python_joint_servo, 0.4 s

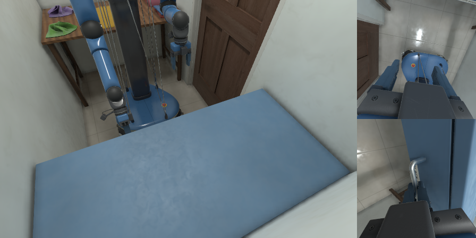R joints 0 6 55 -1 -21 -89, 555 -213 672, 65 0 -76, 76 0 65, 10. L joints -12 -16 123 -1 -101 11, 347 165 862, 11 0 -99, 0 -100 0, 76. Torso joints 723. Base. Camera 1080 -197 1444, -54 27 -79, 41 91 2
right.servo_j([-0.008, 0.097, 0.965, -0.015, -0.360, -1.553])
right.gripper.move(0.010)
left.servo_j([-0.204, -0.281, 2.144, -0.019, -1.761, 0.198])
left.gripper.move(0.076)
torso.move(0.723)
base.move(0.000, 0.000, 0.000)

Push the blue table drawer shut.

right.servo_j([-0.003, 0.125, 0.921, -0.012, -0.348, -1.552])
right.gripper.move(0.007)
left.servo_j([-0.204, -0.275, 2.139, -0.019, -1.763, 0.199])
